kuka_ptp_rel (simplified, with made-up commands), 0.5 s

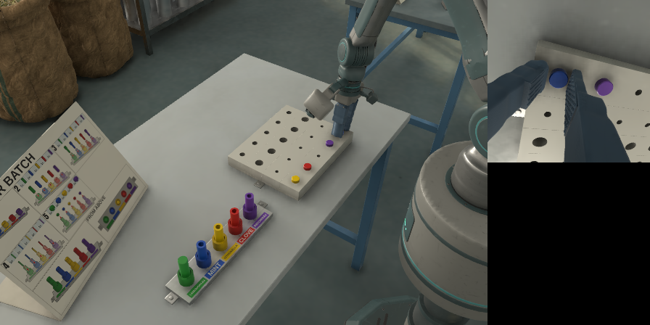R joints 35 39 122 22 24 -41, 410 -217 50, 4 15 -99, 25 96 16, 25. Torso joints 269. Base. Camera 220 849 929, 31 -66 -68, -92 -39 -4

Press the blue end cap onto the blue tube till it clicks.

PTP_REL {A1 0.09, A2 0.22, A3 -0.20, A4 -0.01, A5 0.09, A6 -0.04}
GRIP(10.0)
